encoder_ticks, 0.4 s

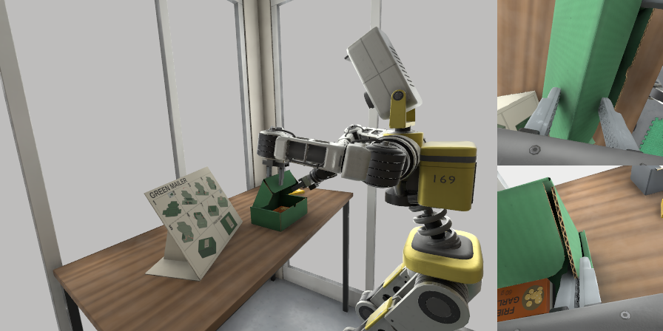R joints 100 36 -121 127 -158 76 111, 491 -123 120, 84 1 -54, 1 -100 -1, 2. L joints 100 11 -92 73 -85 91 -27, 509 14 185, 9 0 -100, -100 -2 -9, 49. Torso joints 369. Base. Camera -85 850 438, 66 -74 -17, -75 -66 -7
3191,2461,672,3491,251,2917,3315,2,3190,2173,1001,2883,1085,3079,1745,49,369,0,0,2048

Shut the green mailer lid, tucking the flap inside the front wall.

3191,2461,672,3492,251,2918,3315,0,3186,2174,998,2884,1082,3074,1744,48,368,0,0,2048
